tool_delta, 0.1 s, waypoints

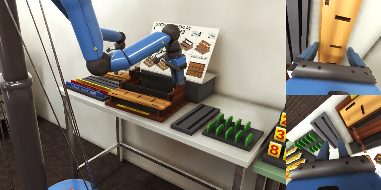R 162 423 1171, 21 97 12, -51 0 86, 30. L -146 573 1784, 0 100 0, 52 0 85, 94. Base. Camera 636, 0 39 92, 100 0 0

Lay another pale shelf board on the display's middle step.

R500500500500500500501 L500500503500500500500 B501500500
